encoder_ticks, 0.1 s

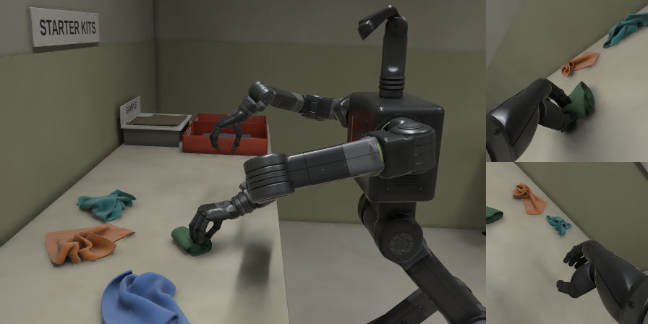R joints 59 75 -46 123 64 -70 38, 454 -311 202, 9 1 -100, 99 15 9, 40, tips 15 19 124, 21 74 125, 4 74 125, -13 75 122, -28 77 109. L joints 84 13 -117 103 16 -93 122, 513 38 30, 42 10 -90, -88 -22 -43, 9, tips 16 -32 124, 21 -56 126, 4 -56 126, -13 -50 122, -27 -51 109. Torso joints 280. Base. Camera 408 1170 602, -1 -96 -29, -100 0 4
2722,2900,1525,3452,2774,1249,2480,40,15,19,124,21,74,125,4,74,125,-13,75,122,-28,77,109,2998,2201,719,3216,2232,984,3431,9,16,-32,124,21,-56,126,4,-56,126,-13,-50,122,-27,-51,109,280,0,0,2048

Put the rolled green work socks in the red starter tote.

2722,2899,1525,3452,2774,1249,2480,40,15,19,124,21,74,125,4,74,125,-13,75,122,-28,77,109,2997,2201,718,3214,2234,988,3431,0,17,-50,118,20,-44,122,4,-48,123,-13,-47,122,-27,-50,109,280,0,0,2048
